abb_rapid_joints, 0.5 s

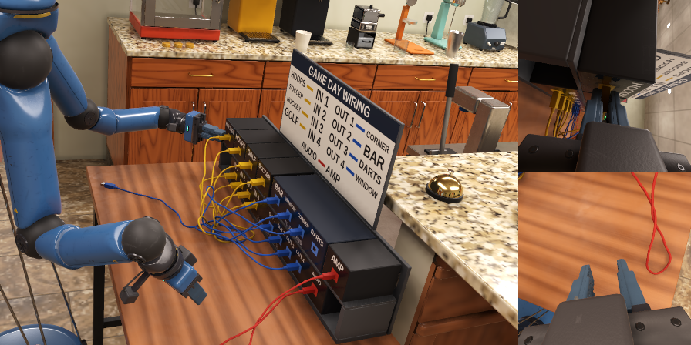R joints 57 1 120 40 -112 -65, 377 -436 925, 53 28 -80, 45 -89 -1, 34. L joints 28 23 60 92 -75 -7, 664 280 940, 68 -73 0, 0 0 100, 11. Torso joints 667. Base. Camera 79 -1300 1662, 38 81 -44, 92 -36 14
T_ROB_R: MoveAbsJ [57.2,1.4,120.1,39.7,-112.2,-65.3], vmax, fine, tool0;
T_ROB_R: g_MoveTo 33.8;
T_ROB_L: MoveAbsJ [27.7,23.5,59.7,91.9,-74.8,-6.9], vmax, fine, tool0;
T_ROB_L: g_MoveTo 10.8;
Set_torso [667.4];
Set_base [0.0,0.0,0.0];

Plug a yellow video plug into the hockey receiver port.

T_ROB_R: MoveAbsJ [53.2,-5.8,128.5,43.5,-110.0,-72.2], vmax, fine, tool0;
T_ROB_R: g_MoveTo 27.8;
T_ROB_L: MoveAbsJ [29.7,22.5,61.4,91.2,-76.3,-6.0], vmax, fine, tool0;
T_ROB_L: g_MoveTo 33.8;
Set_base [0.2,0.0,0.0];
